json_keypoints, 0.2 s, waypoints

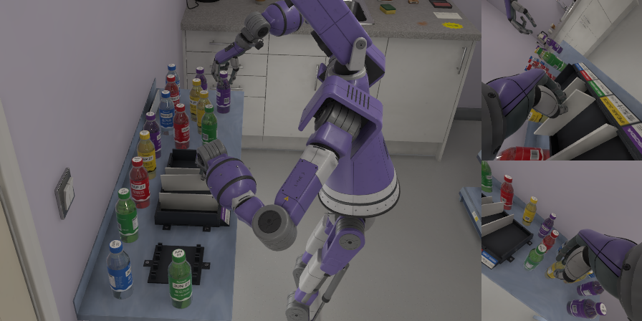R 418 -240 244, 0 0 -100, 94 34 0, 17, tips 15 31 125, 24 63 126, 6 63 126, -10 40 66. L 393 117 94, 30 -10 -95, -18 97 -16, 0, tips 15 -40 124, 24 -54 125, 7 -55 125, -10 -43 56. Base. Camera 0 1376 1082, 18 -80 -58, -97 -23 3
{"right": {"points": [418.3, -240.6, 363.6, 400.8, -246.5, 243.6, 435.9, -233.9, 243.7], "thumb": [15.4, 30.7, 124.6], "index": [24.0, 63.1, 125.6], "middle": [6.1, 63.0, 125.7], "ring": [-10.2, 40.3, 65.8]}, "left": {"points": [357.3, 128.6, 207.4, 391.4, 126.4, 91.9, 395.1, 106.9, 95.1], "thumb": [15.1, -39.7, 123.8], "index": [23.6, -53.9, 125.1], "middle": [6.7, -54.8, 124.8], "ring": [-9.9, -43.1, 55.8]}, "base": [0.0, 0.0, 0.000]}

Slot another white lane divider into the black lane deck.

{"right": {"points": [418.7, -240.3, 363.4, 400.8, -246.7, 243.4, 436.0, -234.0, 243.3], "thumb": [15.3, 30.9, 124.6], "ring": [-10.2, 40.6, 65.4]}, "left": {"points": [355.5, 127.6, 198.2, 389.3, 125.6, 82.6, 392.9, 106.2, 85.8], "thumb": [16.5, -51.6, 119.8], "index": [22.5, -47.9, 122.5], "middle": [6.3, -50.6, 122.9], "ring": [-9.9, -43.1, 55.7]}, "base": [-0.9, 0.2, 0.000]}
